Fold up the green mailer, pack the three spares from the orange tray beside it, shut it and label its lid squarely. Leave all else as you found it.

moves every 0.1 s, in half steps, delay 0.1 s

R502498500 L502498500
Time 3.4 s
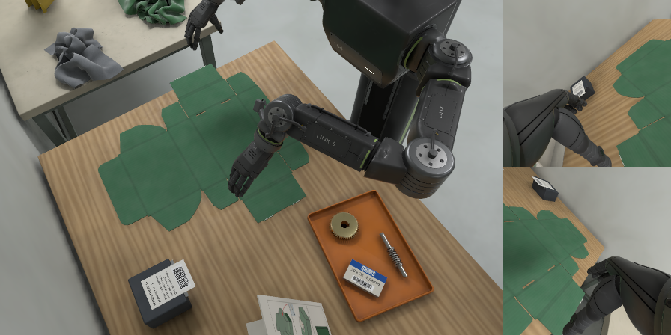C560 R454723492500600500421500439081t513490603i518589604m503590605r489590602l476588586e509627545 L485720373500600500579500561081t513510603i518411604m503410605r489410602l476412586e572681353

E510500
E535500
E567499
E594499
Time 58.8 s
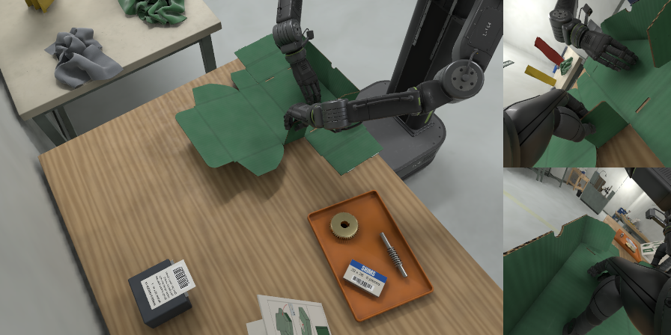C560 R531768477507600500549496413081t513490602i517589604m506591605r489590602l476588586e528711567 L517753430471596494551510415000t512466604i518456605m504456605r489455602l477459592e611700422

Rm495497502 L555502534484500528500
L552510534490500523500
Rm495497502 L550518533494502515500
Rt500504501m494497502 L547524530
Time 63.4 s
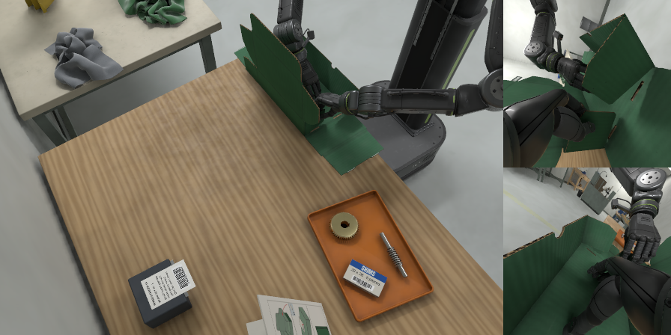C560 R532768476507600500549497413081t513489603i518589604m503590604r489590602l476588586e529711566 L535757442454587485549511413000t513464603i518454606m503455605r489456602l477450591e635703416

hold
Lm503509495
Rm498488503
hold
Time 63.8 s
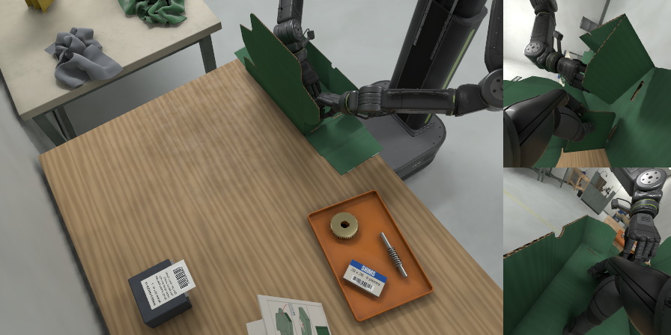C560 R532768476507600500549497413081t513489603i518589604m503590604r489590602l476588586e529711566 L535758442454587485549511413000t513464603i518454606m502455605r489456602l477451591e635703416

Lt508468479m501512493r501507497
Rm497488503
hold
Li498526484m503510495
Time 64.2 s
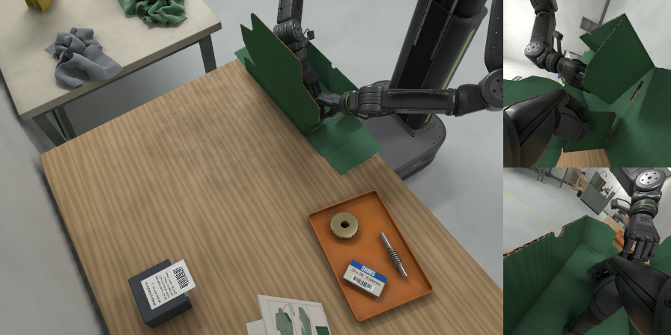C560 R532768476507600500549496413081t513489603i518589604m504590605r489590602l476588586e529711566 L535758442454587485549511413000t513464603i518454606m501455604r489456602l477451591e635703416

hold
hold
Lt508468480m500512493r502507497
hold
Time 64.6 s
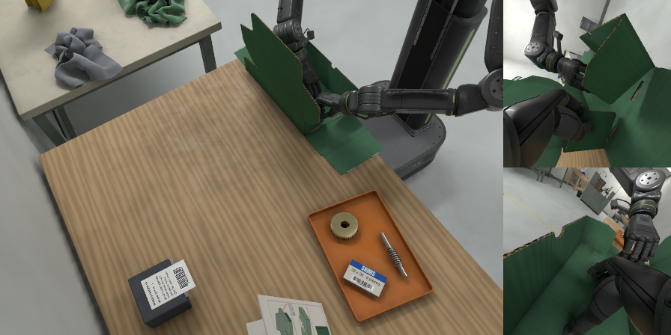C560 R532768476507600499549496413081t513489603i518589604m504590605r489590602l476588586e529711566 L535758442454587485549511413000t513464603i518454606m504455605r489456602l477451591e635703416

Rt503504500 Lm499514492
Rm497487502 Lm497515491
hold
Lm500512494
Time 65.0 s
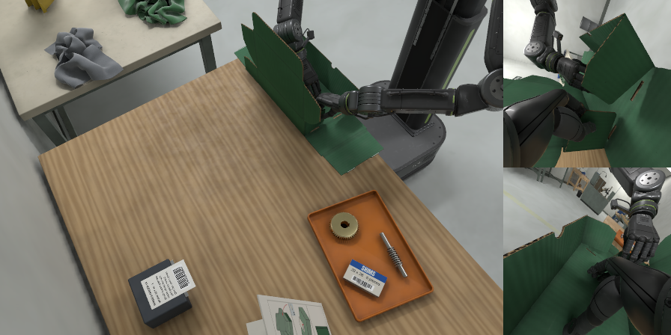C560 R532768477507600499549496413081t513490602i518589604m504590605r489590602l476588586e529711566 L535758442454587485549511413000t514464603i518455605m504456604r489457602l477451591e635703416

hold
Lt507468480m499513493
Rt502503501 Lm497516490
hold
